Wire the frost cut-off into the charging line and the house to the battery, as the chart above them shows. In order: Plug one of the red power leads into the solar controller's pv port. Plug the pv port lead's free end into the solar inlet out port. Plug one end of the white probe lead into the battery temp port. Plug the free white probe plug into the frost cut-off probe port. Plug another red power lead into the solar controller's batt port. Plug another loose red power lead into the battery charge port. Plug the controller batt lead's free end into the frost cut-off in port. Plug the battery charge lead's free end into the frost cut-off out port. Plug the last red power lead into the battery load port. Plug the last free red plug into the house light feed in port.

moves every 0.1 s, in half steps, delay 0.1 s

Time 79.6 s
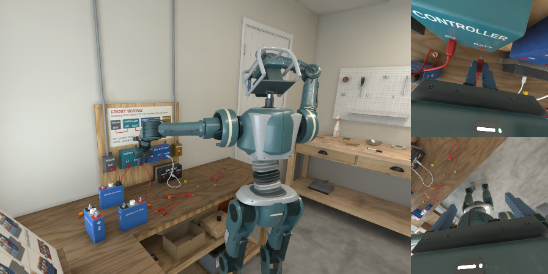C513 R580508590500600499597500526110e645479563 L399620570467588535573500568013e443549484

L483496516501500502500
L485498515
L485500515
L484498517
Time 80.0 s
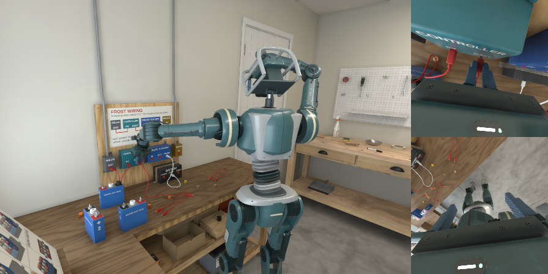C513 R580508590500600499597500526110e645479563 L396619573467588535573500568013e442551487

L483498520
L483498518
L484498517
hold
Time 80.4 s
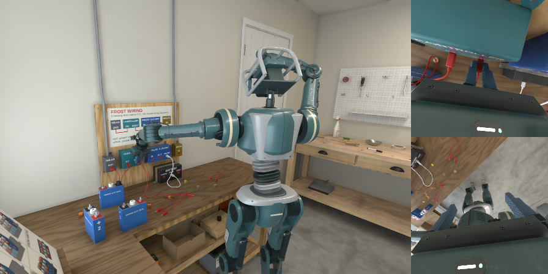C513 R581508589500600499597501526110e645479563 L395619573468589534574500568013e442553489

hold
L492498506
L499500498
L503500496
hold
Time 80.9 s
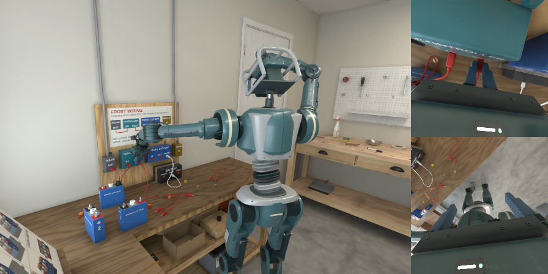C513 R580508590500600499597500525110e645479563 L395619573467588535573500568013e442552488

hold
L502500499500500500518
hold
hold
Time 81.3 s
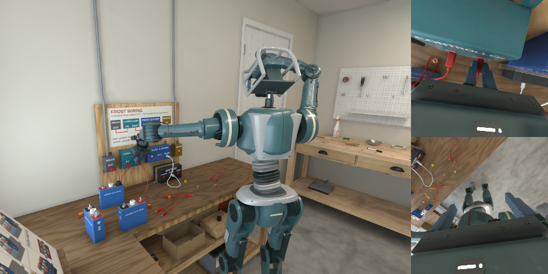C513 R580508590500600499597500525110e645479563 L395619573467587536573500568013e442552487

hold
L500500500
hold
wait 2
L504490495500498500505
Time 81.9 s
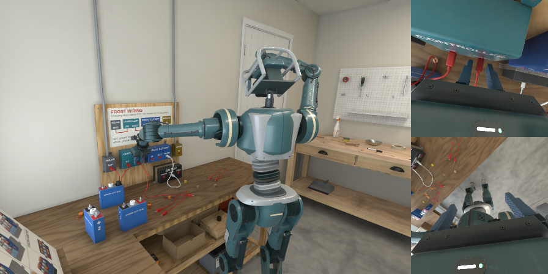C513 R580508590500600499597500526110e645479563 L395619573467587536573500568031e442552487

L511480487499496498500
L524476469496490497500
L536482452496480497500
L545498435494468494500
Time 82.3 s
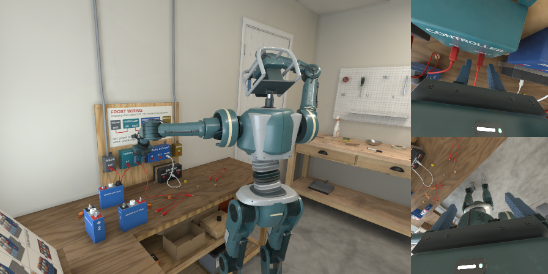C513 R580508590500600499597500526110e645479563 L398616570466588534570500571036e443548484

L551516425493458490500
L555528421493452490500
L557532420494450489500e510480472
L559534419495450487500e511480474
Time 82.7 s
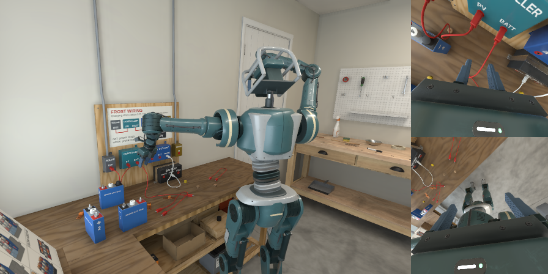C513 R580508590500600499597500526110e645479563 L409618555463591520547500588036e445540477

L560532421495450487500
L560532421495450487500
L560532421498450488500
L560532421500450487500
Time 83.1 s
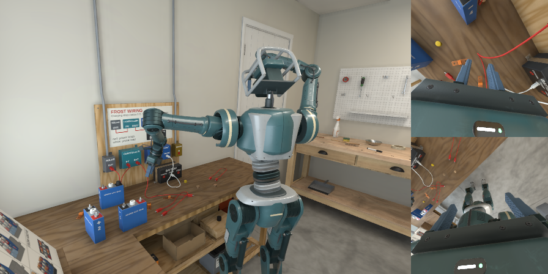C513 R580508590500600499597500526110e645479563 L423625537468595504511500599036e448535471

L561534423501450486500
L560536425501450486500
L558538431502450487500
L556542434503450489500
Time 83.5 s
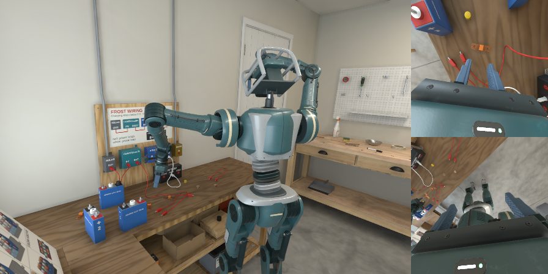C513 R580508590500600499597500526110e645479563 L436633520478597494473500596036e450530468

L551546442505452488500e504502491
L544552450506456490500e499512494
L535554459507460492500
L523542472505470493500
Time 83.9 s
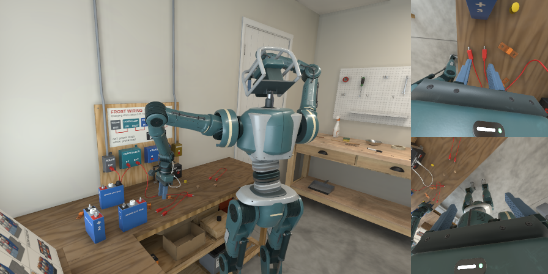C513 R580508590500600499597500526110e645479563 L447644507489599492441500581036e451530466

L516530483502480495500
L507514492501490497500
hold
L500500500
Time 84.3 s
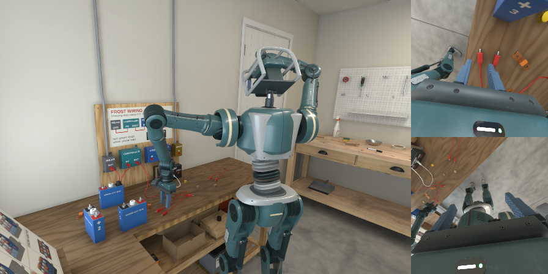C513 R580508590500600499597500526110e645479563 L451651502494600494428500570036e450532467

hold
L500504500
L498518501
L498534501
L496544500
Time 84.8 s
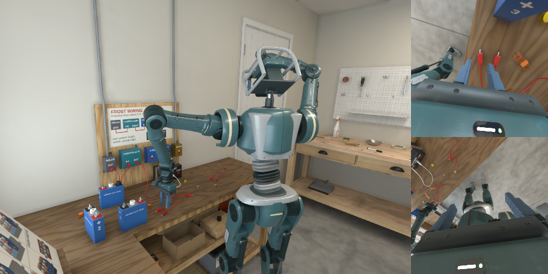C513 R580508590500600499597500526110e645479563 L451652502494600494428500570036e449533468

L497544499
L499534498
L500522500
L500510500
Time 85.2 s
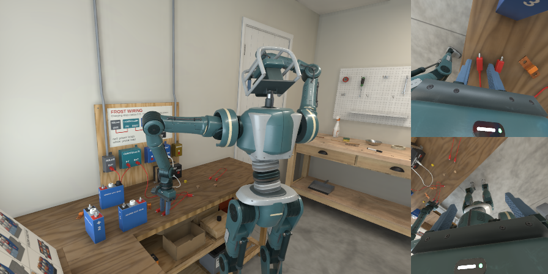C513 R580508590500600499597500526110e645479563 L450661502494600494428500570036e446540473

hold
hold
L500500500501500502464
hold
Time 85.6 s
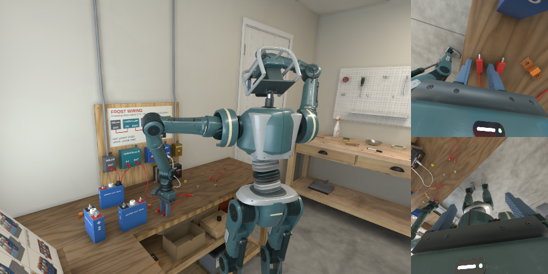C513 R580508590500600499597500526110e645479563 L450662502494600494428500570036e446541473

L500500500500500500500
hold
hold
hold
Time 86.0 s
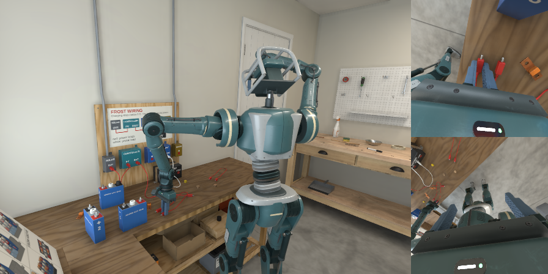C513 R580508590500600499597500526110e645479563 L450663502494600494428500570014e446541473

hold
hold
L499488503500502500500
L499472507501506502500
L501454522504518503500
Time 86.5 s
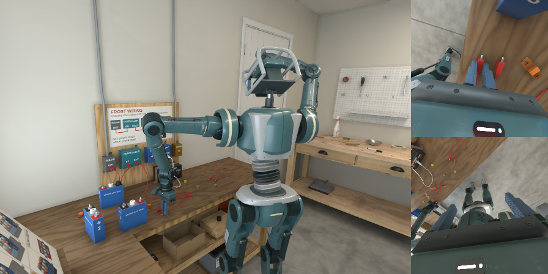C513 R580508590500600499597500526110e645479563 L450662502494600494428500570013e446540473

L501438540507534505500
L500430559511548508500
L498432573513558507500
L496436586516560505500
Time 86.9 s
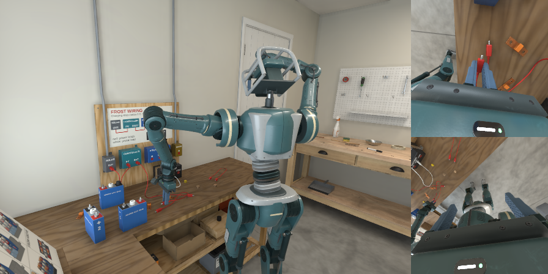C513 R580508590500600499597500526110e645479563 L450649511489599501447493585013e449533468

L491444591518560504500
L482454593515556503500
L475468597513550500500
L468486598511542499500
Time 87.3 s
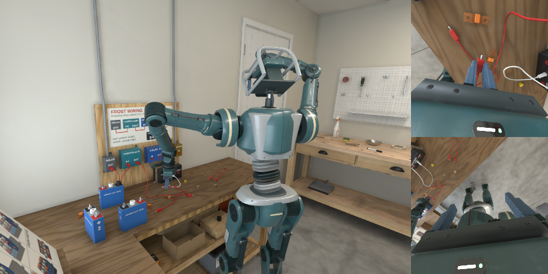C513 R580508590500600499597500526110e645479563 L448636530489598517489482598013e450530468

L463500597509534500500
L466510597509532500500
L472518601511532499500
L485524601512538498500
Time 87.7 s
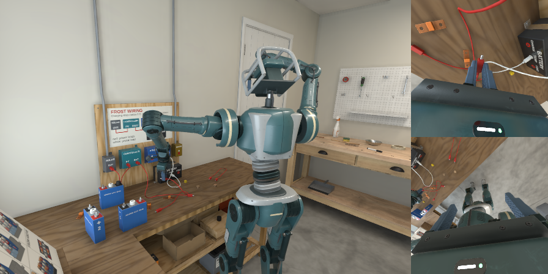C513 R580508590500600499597500526110e646479563 L440635552496596526517475595013e445540476

L501528599512542496500
L513530597512546496500
L517534593513548495500
L510536579511546494500
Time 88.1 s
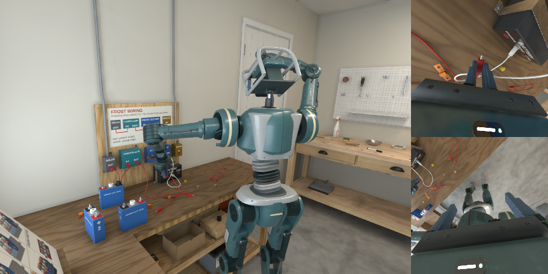C513 R580508590500600499597500526110e646479563 L439641574509594534544466583013e442556489

L500534564510542493500e509552568
L496526543506530494500
L493516524505518497500
L496508509
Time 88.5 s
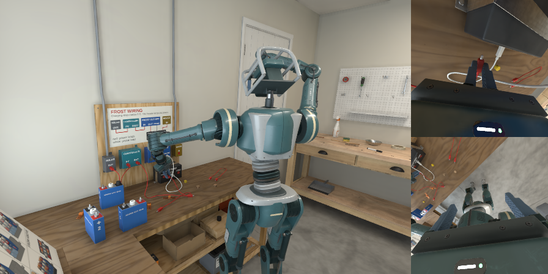C513 R580508590500600499597500526110e645479563 L440648588524591535564459565013e444567503

L498502501501502502500
hold
hold
hold
